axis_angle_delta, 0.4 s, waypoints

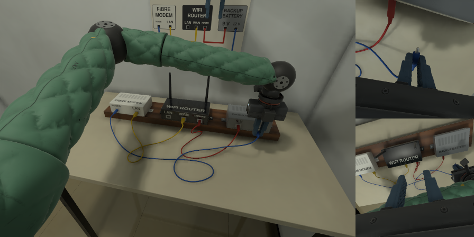R 832 145 442, 0 0 -100, 12 -99 0, 32. L 690 -80 96, 0 0 -100, 15 -99 0, 10. Camera 147 31 502, 76 27 -59, 34 -94 0

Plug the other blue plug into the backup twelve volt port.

left position: 4.5 -1.8 -3.1; rotation: 0.00 -0.05 -1.00 1.5; gripper: 0.0
